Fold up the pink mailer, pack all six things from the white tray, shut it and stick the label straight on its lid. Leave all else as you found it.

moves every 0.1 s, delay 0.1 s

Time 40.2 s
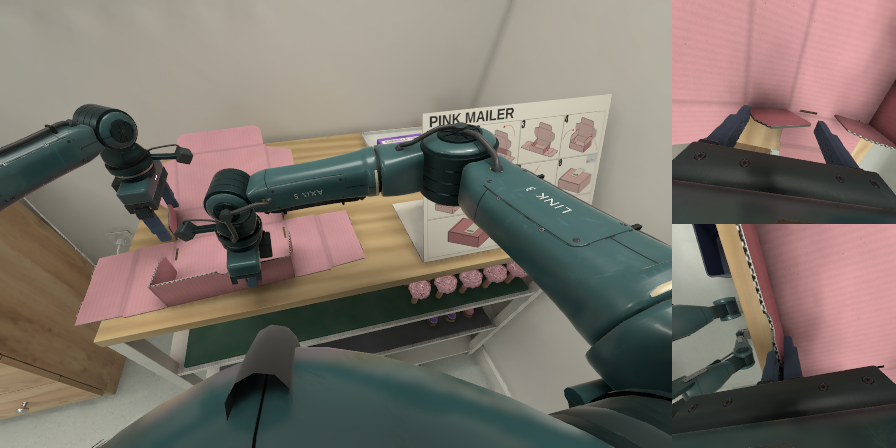C548 R454617318490599497474500597003e534551321 L406608348499600501524501403089e384551276 E489547

L506490474
L506494474
L506500473498501500500
L506504473
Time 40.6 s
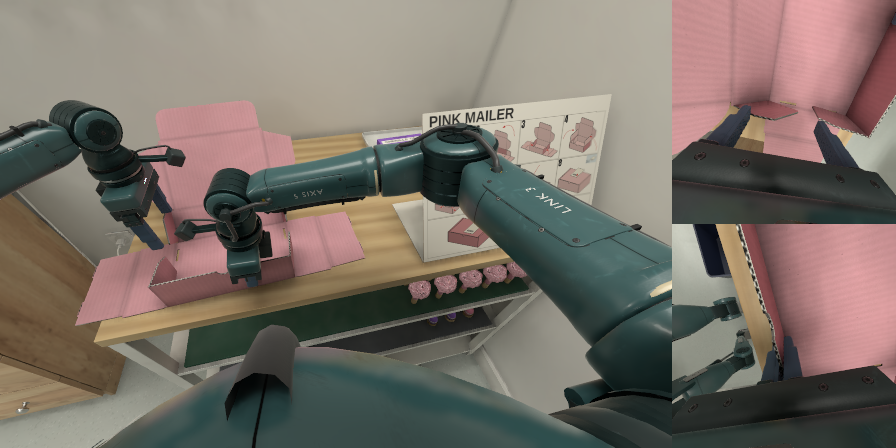C548 R454617318490599497475500597003e534551321 L409603338499600502524502403089e378550270 E489547

L505508476
L504510480
L503511485
L502512488
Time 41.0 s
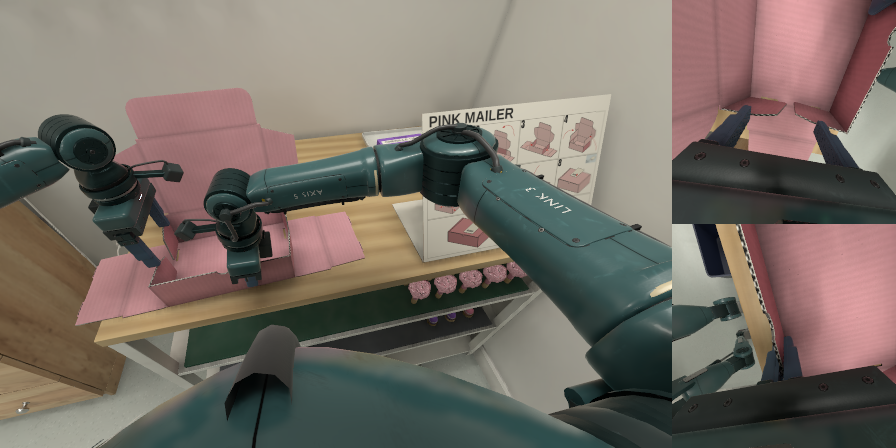C547 R454617318490599497475500597003e534552321 L411604330499600502523503403088e374550264 E489547

L500514493
L499516497
hold
hold
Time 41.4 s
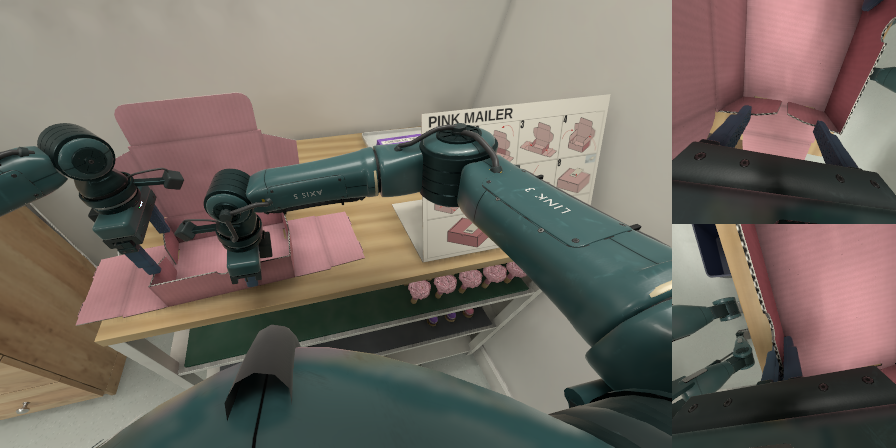C547 R454617318490599498475500597003e533552321 L411606328499600503523503403087e372551262 E489547

R499505502500503500514 L498515500497500499496
R499505502499503500511
hold
R499500502
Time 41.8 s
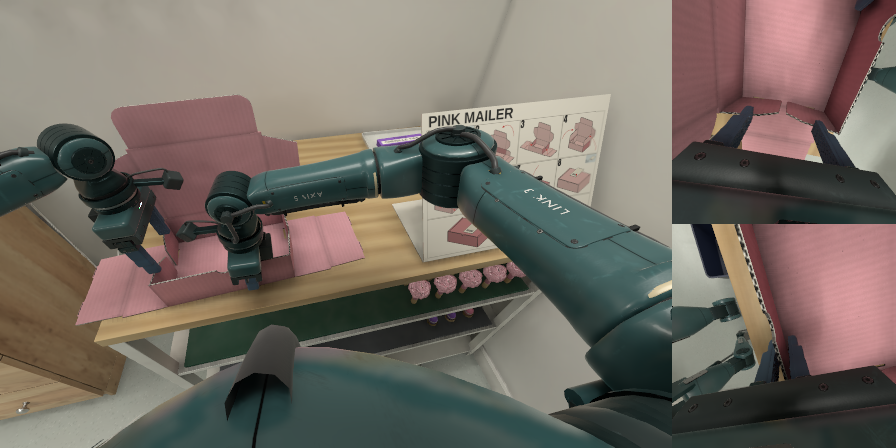C547 R454618318490599497476500597014e533552321 L411606327500600502523502403082e372551262 E489547

R499496502
R499478502
R500459502500499500500
R506452505501492500500
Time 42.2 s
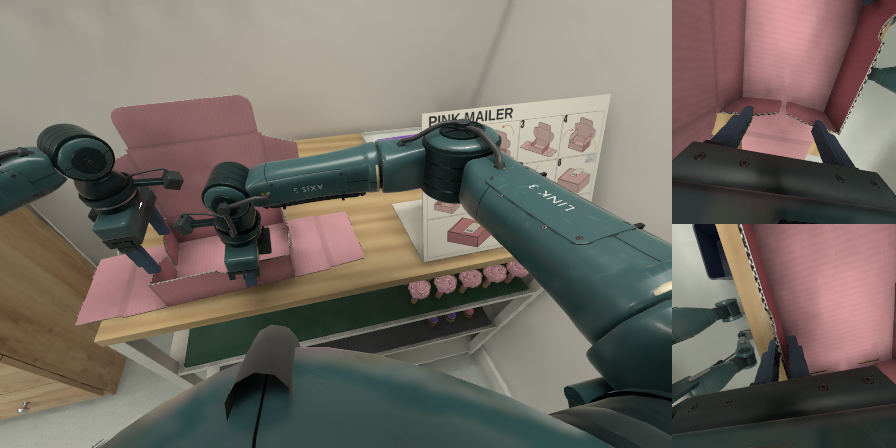C547 R454615318490599497477500597014e534550321 L411606327500600502523502403082e372551262 E489547

R514459508501483499500
R522474512501473498500
R528490514501466498500
R532499515501463498500
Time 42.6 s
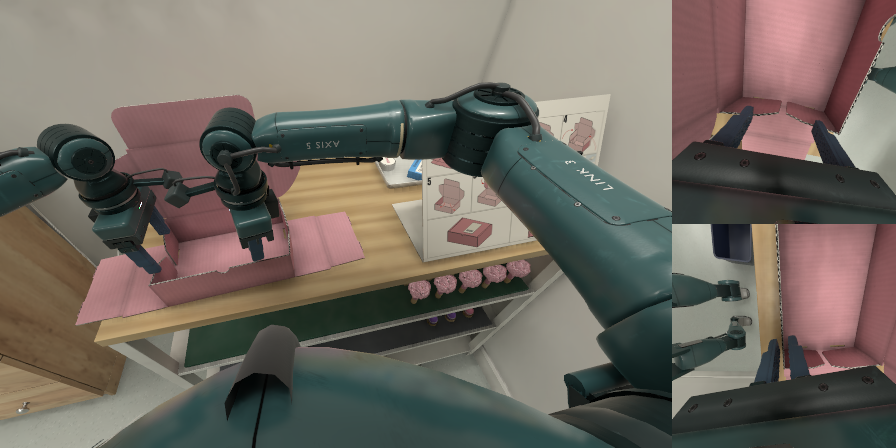C547 R461597321492600497450498587014e540541323 L411606327500600502523502403082e372551262 E489547

R533501516501463498500
R533501516501462498500
R532501515502462498500
R532501516502462498500
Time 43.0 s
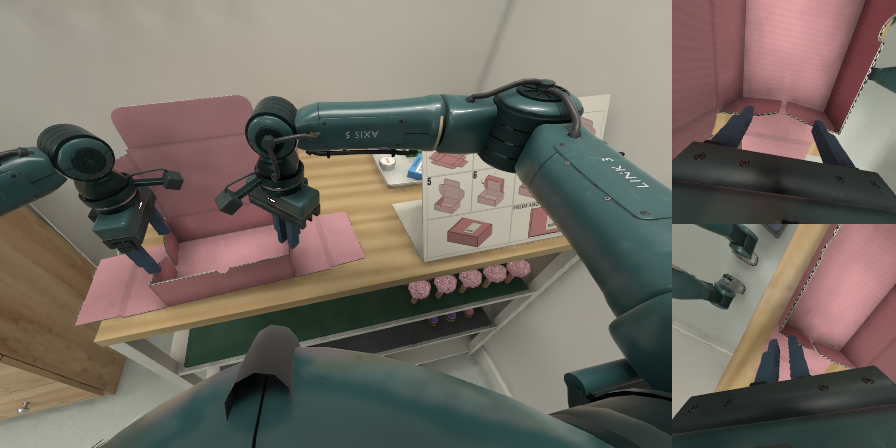C547 R475597327495600497412497548014e551541324 L411606327500600502523502403082e372551262 E489547

R532501516501463498500
R535502517501463498500
R538503517502464498500
R546508518501472498500
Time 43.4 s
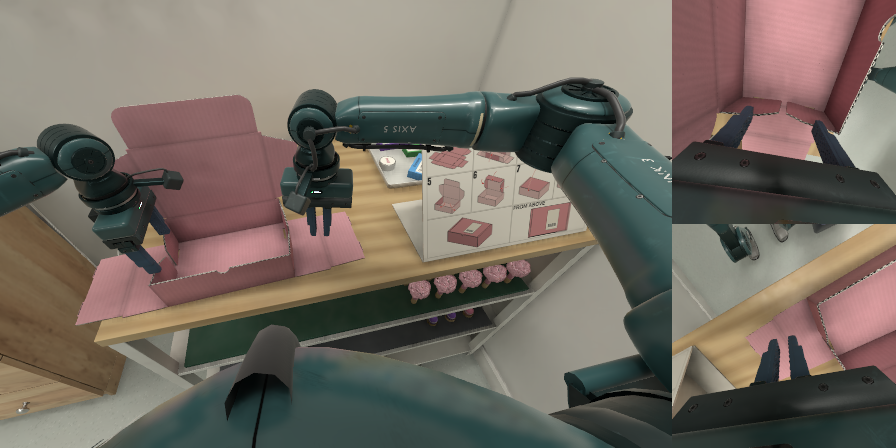C547 R490597334499600499400499496014e563540323 L411606327500600502523502403082e372551262 E489547

R552513518500483499500
R553521516500492499500
R546528514e536508485
R529540509e521512490
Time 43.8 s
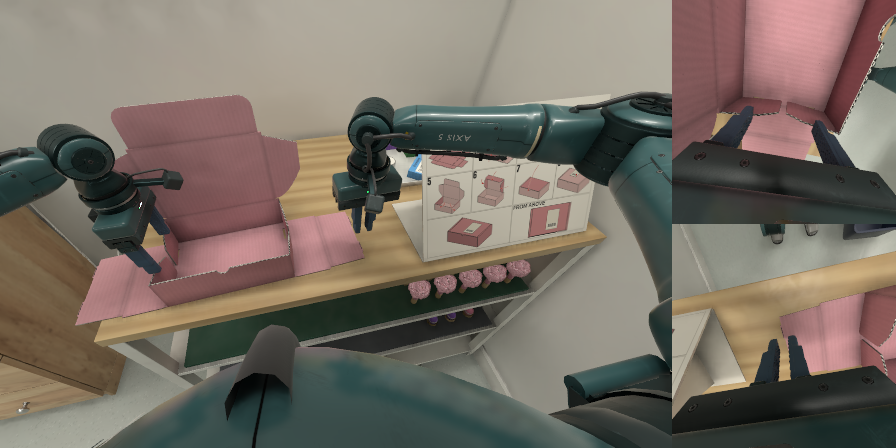C547 R511603340500600500403500474014e580542318 L411606327500600502523502403082e372551262 E489547

R512546504
R502540502
R500526502
R499516501 L498514500
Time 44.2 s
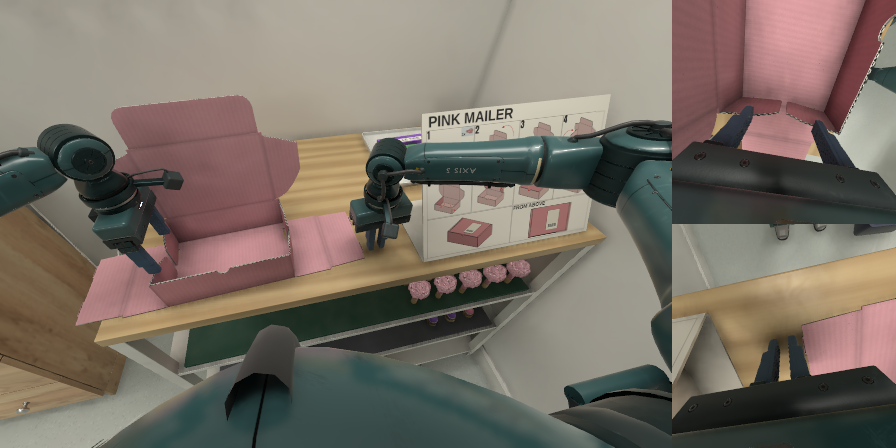C547 R517619342500600500403500474014e585548316 L411606327500600502523502403082e372551262 E489547

R499510501
hold
R499504501
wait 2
R493502503499499500487
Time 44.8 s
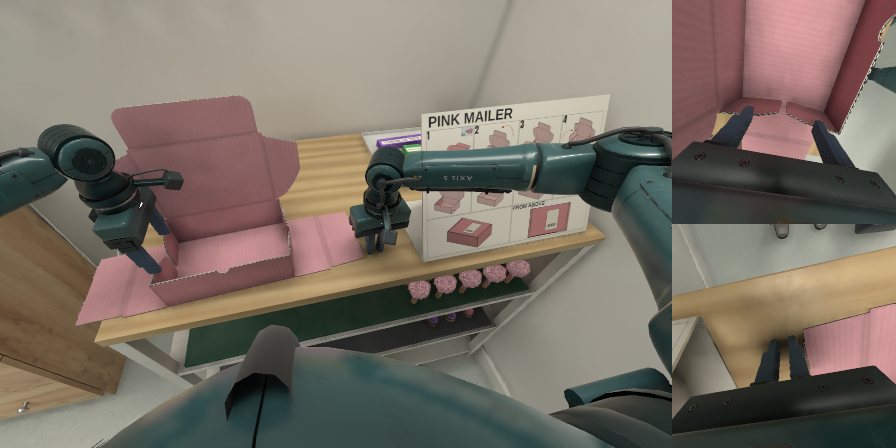C547 R517622342500600501403500474014e585550316 L411606327500600502523502403082e372551262 E489547

R488499504
R486499503500499500500
R489500500
R493501500
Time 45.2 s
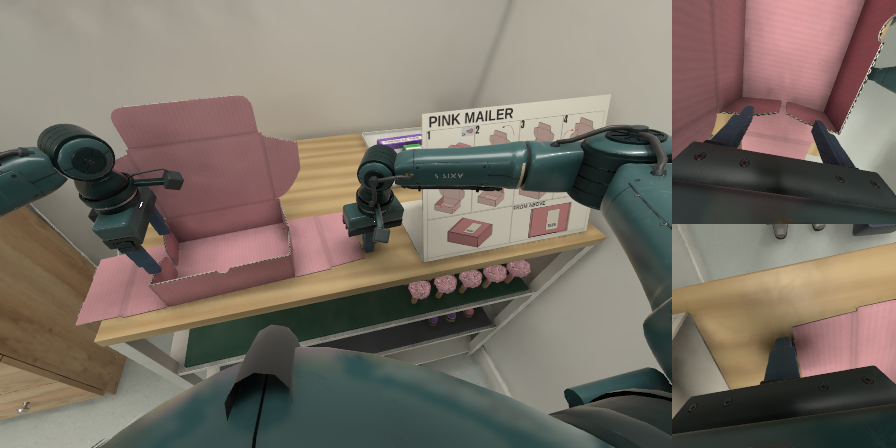C547 R513622342500600500404500473000e582550317 L411606327500600502523502403082e372551262 E489547

R496499501
R496496500498500504500
R496491500497500509500
R493486499495499517500
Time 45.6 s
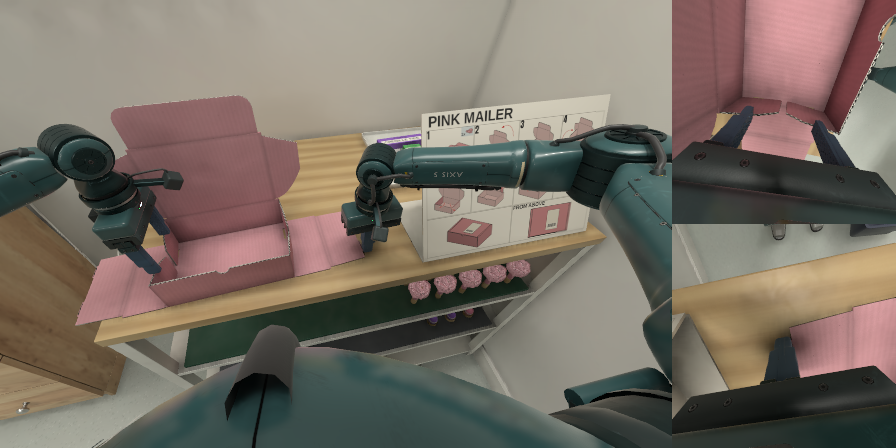C547 R512620342497600499404497473000e581550317 L411606327500600502523502403082e372551262 E489547

R489483498493499524500
R483483497493500526500
R477484496494500523500
R472487494496500516500
